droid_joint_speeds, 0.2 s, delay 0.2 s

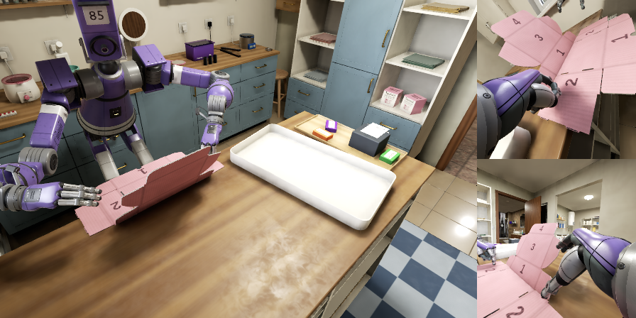R joints 87 29 9 57 90 -88 -32, 647 -270 131, 8 78 -62, 73 37 57, 95, tips 15 -8 124, 21 102 125, 4 101 126, -13 101 122. L joints 100 62 -66 107 83 -49 -5, 564 176 17, 12 -12 -99, -69 71 -17, 0, tips 33 -78 94, 27 -90 126, 6 -40 64, -10 -38 59. Torso joints 304. Base. Camera 1333 -301 685, -62 51 -60, 62 78 3

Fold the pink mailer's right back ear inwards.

[0.24, 0.05, -0.24, -0.33, -0.19, -0.09, -0.41, 0.00, 0.000, 0.000, 0.000, 0.000, 0.000, 0.000, 0.000, 0.000, 0.000, 0.000, 0.000, 0.000, 0.17, -0.56, -0.09, -0.47, 0.37, -0.20, -0.65, 1.00, 0.000, 0.000, 0.000, 0.003, -0.012, -0.002, 0.000, 0.000, 0.000, 0.000, 0.000, 0.000, 0.003, 0.000, 0.000, 0.00]
